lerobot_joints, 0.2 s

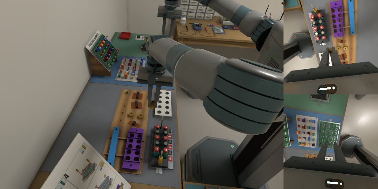R joints 105 54 -87 108 -77 101 -39, 557 -317 235, 1 1 -100, -100 -7 -1, 28. L joints 116 35 -115 109 -73 75 -19, 570 173 153, 1 0 -100, 100 7 1, 14. Torso joints 654. Base. Camera 539 695 669, 11 -74 -67, -98 -17 3
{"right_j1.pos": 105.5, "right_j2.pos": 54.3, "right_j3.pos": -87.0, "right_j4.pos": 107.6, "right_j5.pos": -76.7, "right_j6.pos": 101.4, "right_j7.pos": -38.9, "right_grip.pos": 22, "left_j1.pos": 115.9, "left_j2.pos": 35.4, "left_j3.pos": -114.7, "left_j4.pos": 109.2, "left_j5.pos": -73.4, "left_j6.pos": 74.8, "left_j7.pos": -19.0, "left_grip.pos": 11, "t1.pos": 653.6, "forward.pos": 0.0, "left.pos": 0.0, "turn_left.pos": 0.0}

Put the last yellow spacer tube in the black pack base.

{"right_j1.pos": 105.5, "right_j2.pos": 54.2, "right_j3.pos": -87.0, "right_j4.pos": 107.5, "right_j5.pos": -76.7, "right_j6.pos": 101.4, "right_j7.pos": -38.9, "right_grip.pos": 22, "left_j1.pos": 117.6, "left_j2.pos": 39.6, "left_j3.pos": -115.1, "left_j4.pos": 117.7, "left_j5.pos": -74.1, "left_j6.pos": 74.7, "left_j7.pos": -14.8, "left_grip.pos": 0, "t1.pos": 653.3, "forward.pos": 0.1, "left.pos": -0.1, "turn_left.pos": 0.0}
